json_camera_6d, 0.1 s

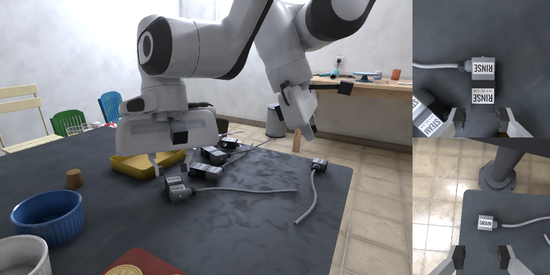R 235 -15 583, 40 91 11, -47 30 -83, 38. L -67 60 515, 10 99 3, -94 11 -32, 37. Camera 269, 1 -94 -34
{"right": {"position": [0.235, -0.015, 0.583], "rotation": [0.789, -0.281, -0.547, -0.469, 0.300, -0.831], "gripper": 0.038}, "left": {"position": [-0.067, 0.060, 0.515], "rotation": [0.318, -0.004, -0.948, -0.942, 0.108, -0.317], "gripper": 0.037}}

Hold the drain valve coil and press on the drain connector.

{"right": {"position": [0.240, -0.018, 0.588], "rotation": [0.789, -0.282, -0.546, -0.468, 0.300, -0.831], "gripper": 0.038}, "left": {"position": [-0.067, 0.023, 0.536], "rotation": [0.399, 0.025, -0.917, -0.910, 0.137, -0.392], "gripper": 0.037}}
